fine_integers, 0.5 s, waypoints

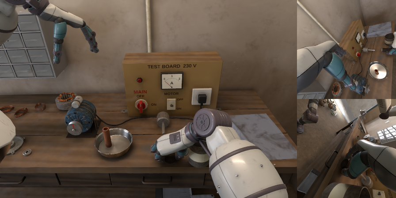R 671 78 825, 29 30 -91, -72 70 0, 32, tips 22 31 153, 30 83 154, 6 84 154. L 549 407 1178, 0 0 -100, -100 0 0, 119, tips 21 14 152, 30 -130 154, 6 -130 154. Camera 247 -300 1433, 56 63 -53, 73 -68 -4
67111,7781,82490,-10622,25189,2306,3180,2163,3110,15291,2995,8286,15428,563,8374,15408,54918,40666,117789,22212,-22213,7,11900,2150,1368,15189,2991,-12967,15357,580,-13018,15447

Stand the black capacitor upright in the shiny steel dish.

67090,7984,86216,-10000,26089,1799,1680,2449,6241,14309,2961,6279,14835,584,7356,15088,54922,40662,117790,22212,-22214,7,11900,2150,1368,15189,2991,-12967,15357,580,-13018,15447
